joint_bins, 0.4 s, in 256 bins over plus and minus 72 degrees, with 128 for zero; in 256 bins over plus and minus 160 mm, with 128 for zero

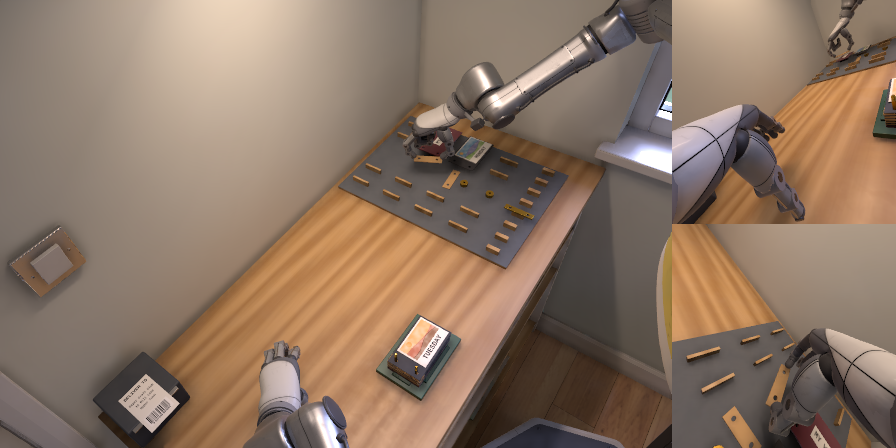R joints 10 78 -52 94 44 -16 36, 520 -563 75, 0 0 -100, 99 15 0, 38, tips 13 14 127, 16 87 127, 7 48 69, -11 46 62. L joints 29 38 -51 93 71 -31 -21, 610 85 67, 5 -33 -94, -53 79 -31, 104, tips 9 10 133, 25 -112 135, 6 -113 135, -11 -113 131. Torso joints 905. Base. Camera 342 416 956, 28 -60 -75, -94 -33 -9

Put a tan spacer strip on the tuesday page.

116 116 144 149 96 99 156 54 128 128 128 128 128 128 128 128 128 128 128 128 128 128 128 128 128 128 128 255 128 128 128 128 128 128 128 128 128 128 128 128 128 128 128 128
